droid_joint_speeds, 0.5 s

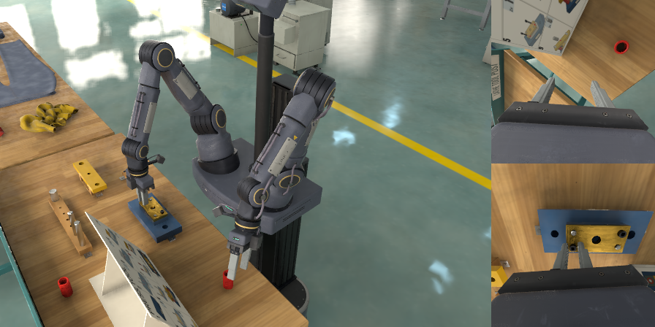R joints -23 34 -21 120 -17 30 17, 386 -177 73, 0 0 -100, -3 100 0, 18. L joints -25 5 -45 126 -43 24 125, 398 363 181, 38 18 -91, -84 -33 -42, 70. Torso joints 577. Base. Camera 911 948 1087, -55 -60 -58, -75 66 2

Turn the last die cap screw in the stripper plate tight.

[0.42, -0.05, 0.52, 0.00, -0.50, 0.11, -1.57, 0.84, 0.00, 0.00, 0.00, 0.00, 0.00, 0.00, 0.00, 0.37, 0.000, 0.000, 0.000, 0.000]
